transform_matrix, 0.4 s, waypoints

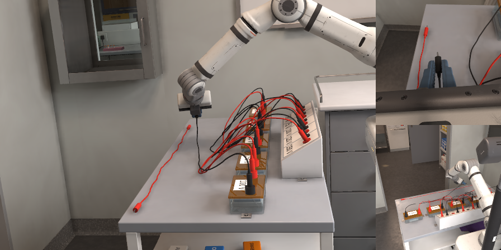R 734 -130 99, 13 -76 -64, -98 -19 2, 12. Camera 351 1624 516, 22 -94 -25, -97 -21 -9
matrix: 0.139 -0.981 0.133 0.734 -0.624 -0.191 -0.758 -0.130 0.769 0.022 -0.639 0.099; gripper: 0.012

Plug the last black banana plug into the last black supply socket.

matrix: -0.103 -0.980 -0.172 0.680 -0.833 0.179 -0.524 -0.105 0.544 0.089 -0.835 0.252; gripper: 0.000
